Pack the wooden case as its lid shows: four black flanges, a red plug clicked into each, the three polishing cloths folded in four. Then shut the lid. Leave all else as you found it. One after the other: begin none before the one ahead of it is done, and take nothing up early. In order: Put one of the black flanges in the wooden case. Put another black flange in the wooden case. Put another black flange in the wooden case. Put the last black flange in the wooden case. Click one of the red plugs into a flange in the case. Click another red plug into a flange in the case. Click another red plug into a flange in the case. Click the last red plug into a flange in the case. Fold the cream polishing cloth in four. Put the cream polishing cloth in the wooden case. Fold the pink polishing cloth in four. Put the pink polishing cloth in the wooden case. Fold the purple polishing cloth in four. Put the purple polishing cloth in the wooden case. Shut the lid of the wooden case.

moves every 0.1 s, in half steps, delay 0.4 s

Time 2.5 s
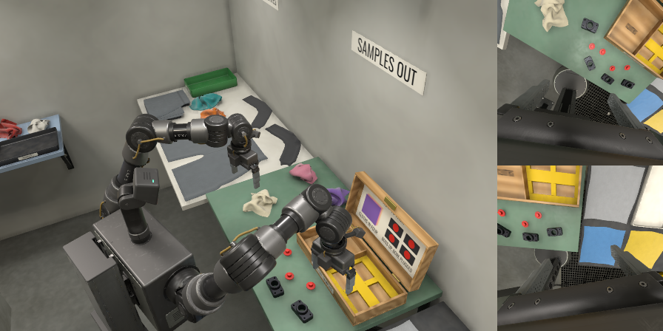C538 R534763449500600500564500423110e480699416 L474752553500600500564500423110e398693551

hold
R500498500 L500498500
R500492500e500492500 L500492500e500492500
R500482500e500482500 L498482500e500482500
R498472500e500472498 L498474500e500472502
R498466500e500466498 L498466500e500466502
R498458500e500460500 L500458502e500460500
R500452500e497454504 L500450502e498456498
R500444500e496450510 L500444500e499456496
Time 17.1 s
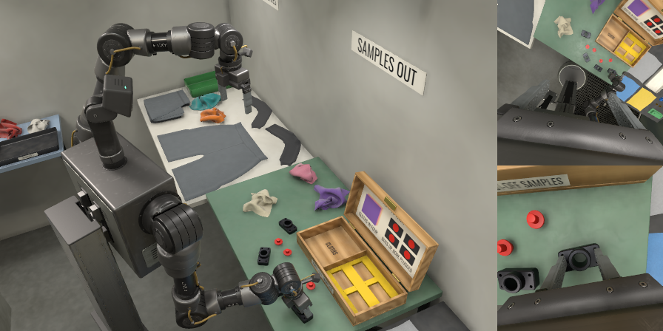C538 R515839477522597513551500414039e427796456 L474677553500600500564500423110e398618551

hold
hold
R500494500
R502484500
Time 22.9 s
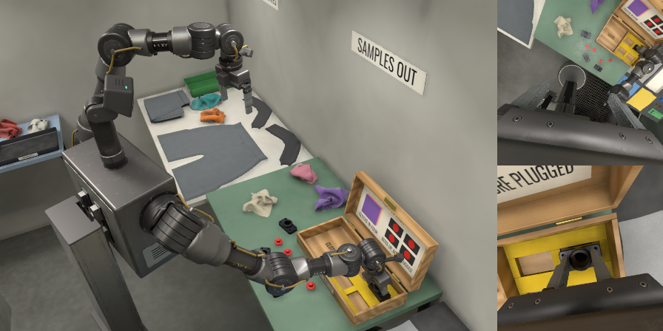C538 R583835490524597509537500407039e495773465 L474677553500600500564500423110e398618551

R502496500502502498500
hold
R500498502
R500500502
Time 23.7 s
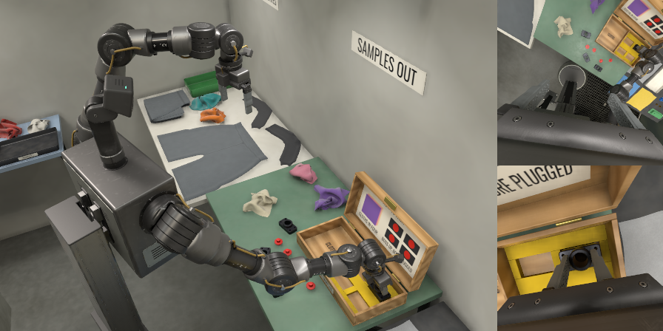C538 R584835490525596510536500407039e495773465 L474677553500600500564500423110e398618551

R498502500
R498502500
hold
hold
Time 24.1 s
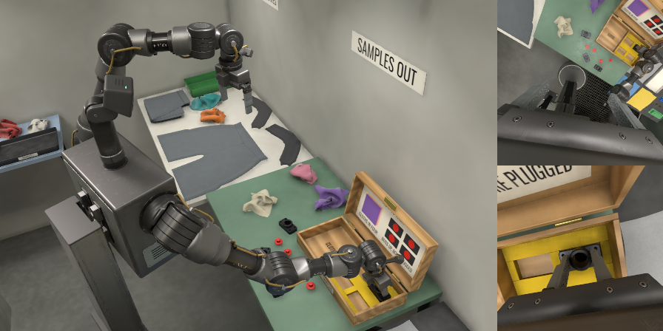C538 R584837490525596510536500407039e496773465 L474677553500600500564500423110e398618551

hold
R500500500
hold
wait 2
R500502500500500500515
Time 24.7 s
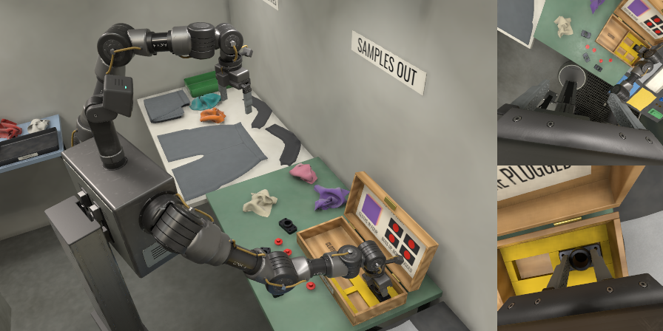C538 R584837490525596510536500407039e496773465 L474677553500600500564500423110e398618551

hold
hold
hold
hold
hold
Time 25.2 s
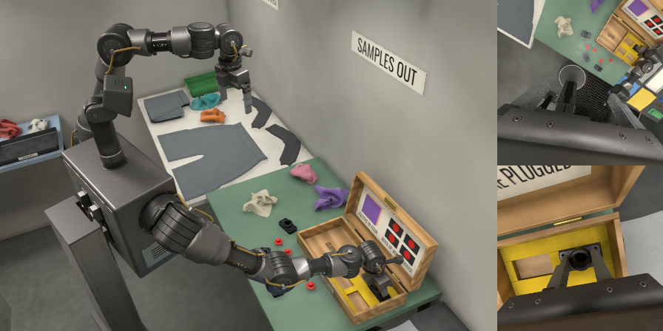C538 R584837490525596509536500407039e496773465 L474677553500600500564500423110e398618551

R498496502
R498488502
R500470500
R498458500
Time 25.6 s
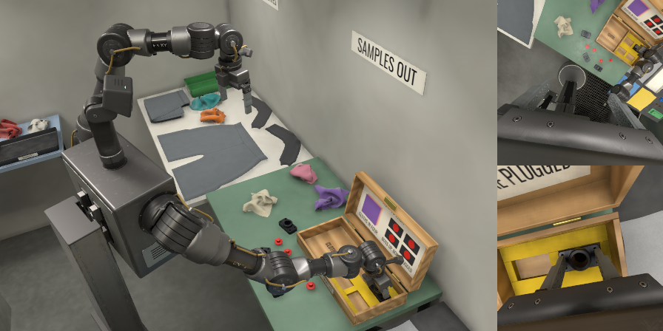C538 R584837490525596510536500407054e496773465 L474677553500600500564500423110e398618551

R489448504
R476450508
R450464518
R425484526
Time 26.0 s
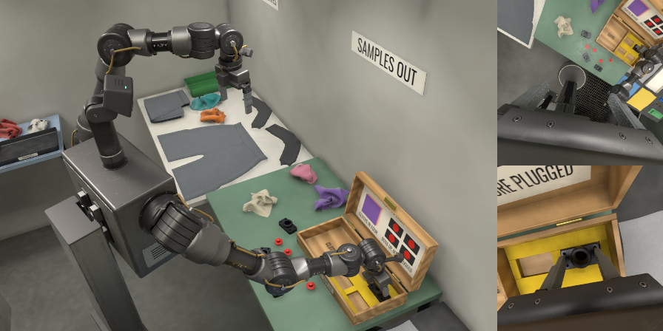C538 R584832490525596510536500407054e495774465 L474677553500600500564500423110e398618551

R410498530
R406500531
R406500531
R406500531
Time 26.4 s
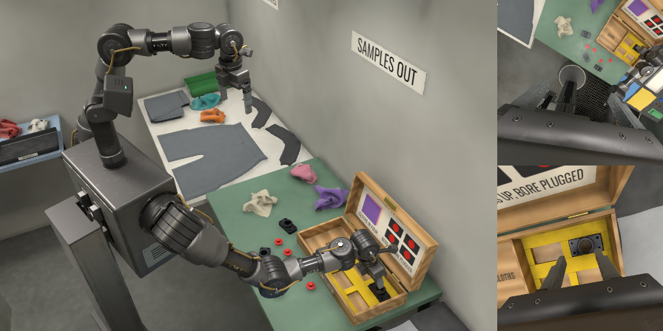C538 R574825494525596510536500407054e487780466 L474677553500600500564500423110e398618551

R406502531
R408502531500502502500
R405502533
R405500533
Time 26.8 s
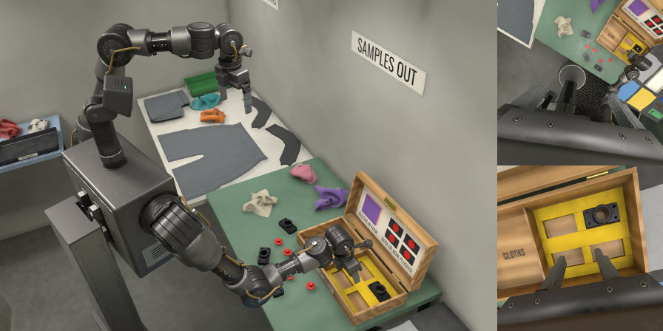C538 R555824500525596510536500407054e472788464 L474677553500600500564500423110e398618551

R406500531
R408500531
R408504527
R410508517
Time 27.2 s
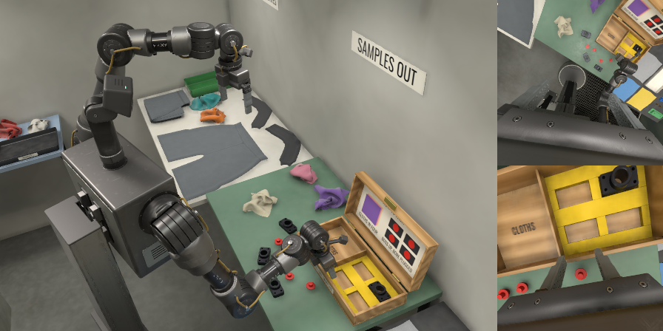C538 R536824506525596509535500406054e461792458 L474677553500600500564500423110e398618551

R409514501
R409520487
R413524475
R417528472
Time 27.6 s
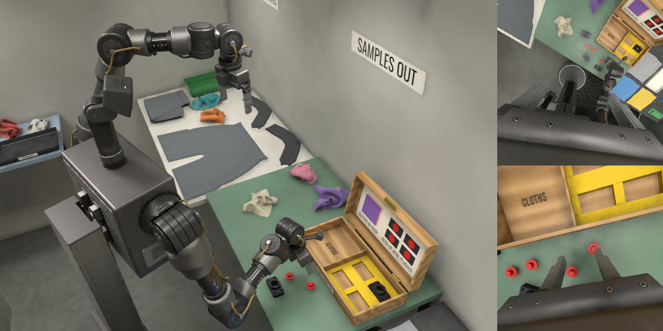C538 R517825511525596509535500406054e455795450 L474677553500600500564500423110e398618551

R433530475
R452532482
R473532489
R488532496
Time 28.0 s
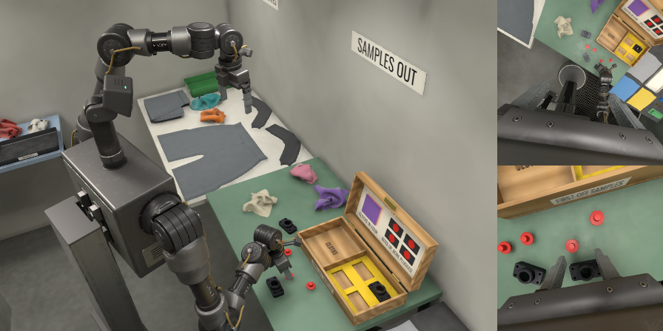C538 R499829507525596509535500406054e448795437 L474677553500600500564500423110e398618551

R498526500
R500522500
R500514500
R500510500
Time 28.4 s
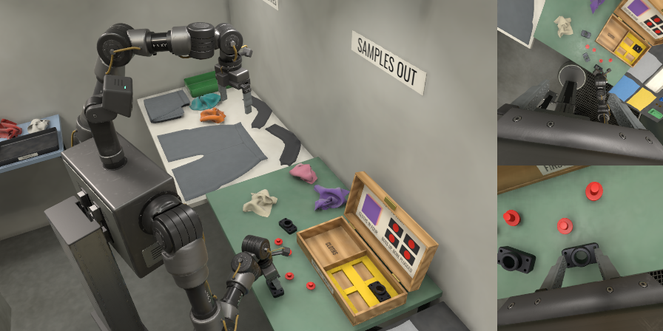C538 R493836505525597509535500406054e446794430 L474677553500600500564500423110e398618551

hold
hold
hold
R500502500502500500471
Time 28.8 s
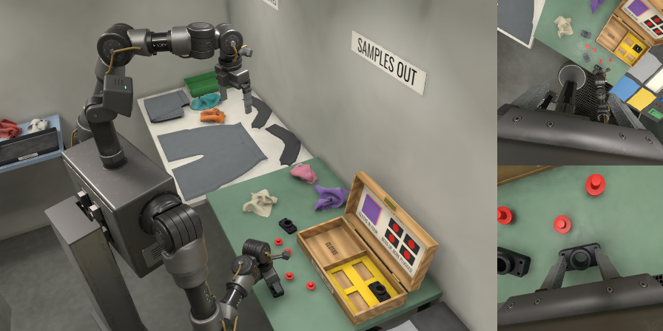C538 R493839505524597509535500406054e446794430 L474677553500600500564500423110e398618551

hold
hold
hold
R500502500
hold
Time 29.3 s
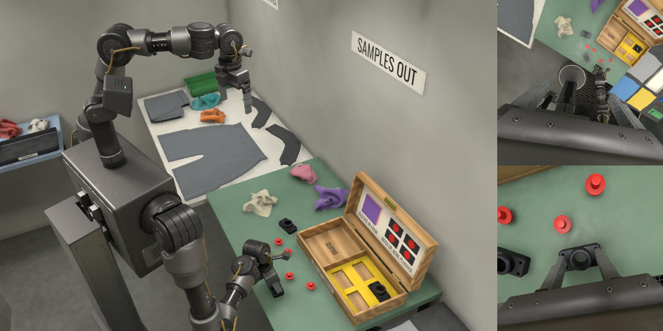C538 R493839505524596510535501406047e445794430 L474677553500600500564500423110e398618551

hold
hold
R500496500
R500490500
R502474502
